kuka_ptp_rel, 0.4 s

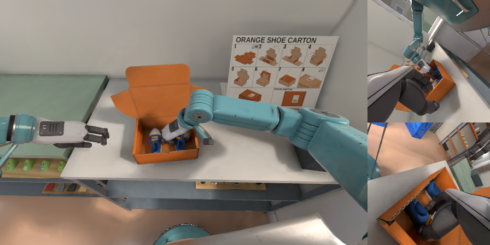R joints 64 29 -75 106 55 -68 -20, 457 -45 833, 25 -22 -94, 6 98 -21, 40, tips 15 18 125, 21 71 126, 4 73 126. L joints 39 67 -34 124 98 -56 -54, 415 200 950, 28 -17 -95, -1 98 -18, 31, tips 15 -25 124, 21 -70 125, 4 -71 125. Torso joints 282. Base. Head -10 52. Camera 152 -13 1330, 61 -11 -79, -17 -99 0

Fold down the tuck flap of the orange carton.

R: PTP_REL {A1 6.07, A2 2.77, A3 6.01, A4 6.54, A5 8.98, A6 -5.23, A7 4.11}
R: GRIP(65.8)
R: SET_thumb({thumb_x -0.2, thumb_y -7.7, thumb_z 0.0})
R: SET_index({index_x 0.0, index_y 11.1, index_z 0.0})
R: SET_middle({middle_x 0.0, middle_y 9.3, middle_z 0.0})
L: PTP_REL {A1 -0.11, A2 -0.10, A3 -0.12, A4 -0.11, A5 -0.13, A6 0.06, A7 -0.09}
L: GRIP(30.9)
L: SET_thumb({thumb_x 0.2, thumb_y 1.0, thumb_z 0.5})
SET_torso({t1 1.2})
